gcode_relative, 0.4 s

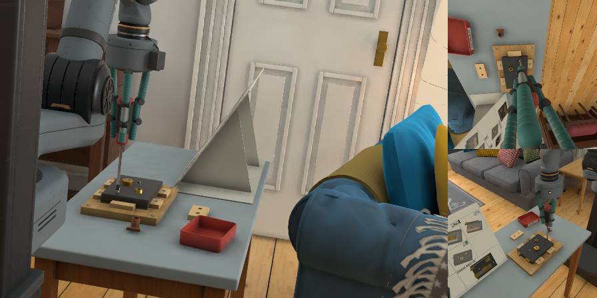R 563 -66 170, 0 1 -100, -66 75 1, 28. Camera -883 -416 529, 97 9 -24, 13 -98 12

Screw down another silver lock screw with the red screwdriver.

G91 G1 X0.4 Y-0.1 Z8.9 A0.0 B-0.1 C-1.0 S0.3
